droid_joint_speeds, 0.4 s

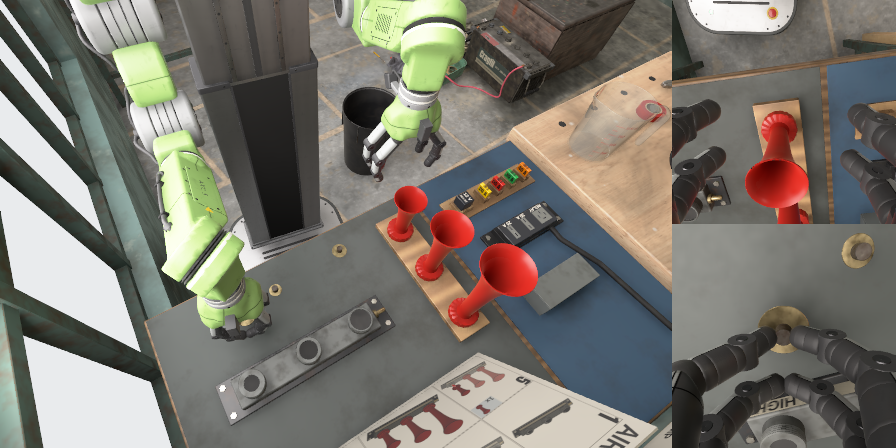R joints -3 -12 28 93 128 136 49, 436 -179 53, 4 0 -100, 13 99 0, 7, tips 18 -12 146, 18 12 146, -18 7 144, -18 -7 144. L joints -6 -60 67 110 108 161 24, 279 177 163, 0 0 -100, 0 100 0, 85, tips 18 50 147, 18 -50 147, -18 -50 147, -18 50 147. Torso joints 830. Base. Camera 658 -114 715, -46 20 -86, 36 93 3

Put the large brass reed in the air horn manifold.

[-0.47, 0.40, 0.06, -0.32, -0.22, 0.25, 0.23, 1.00, 0.000, 0.003, 0.000, 0.000, -0.007, -0.002, 0.000, -0.003, -0.003, 0.000, 0.003, -0.003, 0.00, 0.00, 0.00, 0.00, 0.00, 0.00, 0.00, 0.33, 0.000, 0.000, 0.000, 0.000, 0.000, 0.000, 0.000, 0.000, 0.000, 0.000, 0.000, 0.000, 0.000, 0.000, 0.000, 0.000]
